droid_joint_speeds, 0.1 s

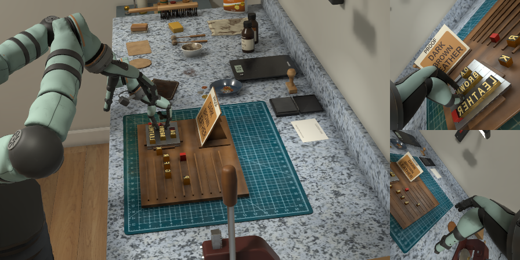R joints 115 83 -60 120 134 -115 103, 419 -206 326, 0 0 -100, 100 0 0, 81, tips 13 -10 103, 18 89 104, 3 90 105. L joints 88 66 -84 109 76 -66 83, 553 176 42, 0 0 -100, -98 18 0, 4, tips 13 -26 104, 13 -49 105, 5 -36 59. Torso joints 237. Base. Camera 260 -1457 952, 20 85 -49, 96 -27 -6

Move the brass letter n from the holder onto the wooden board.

[0.00, 0.00, 0.00, 0.00, 0.00, 0.00, 0.00, 0.00, 0.000, 0.000, 0.000, 0.000, 0.000, 0.000, 0.000, 0.000, 0.000, 0.04, 0.01, 0.01, -0.01, 0.07, -0.03, -0.02, 1.00, 0.000, 0.000, 0.000, 0.000, 0.000, 0.000, 0.005, 0.000, -0.009, 0.000, 0.000, 0.000, 0.00]
